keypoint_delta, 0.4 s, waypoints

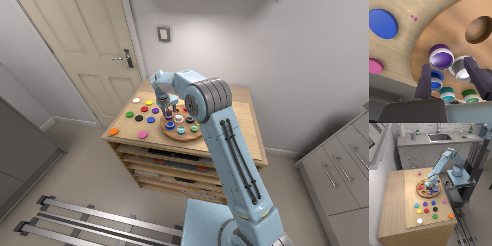R -105 502 541, 1 100 0, 83 -1 56, 51. Base. Camera 582, 0 73 69, 100 0 0

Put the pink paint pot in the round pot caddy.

R568474501500499499500499499
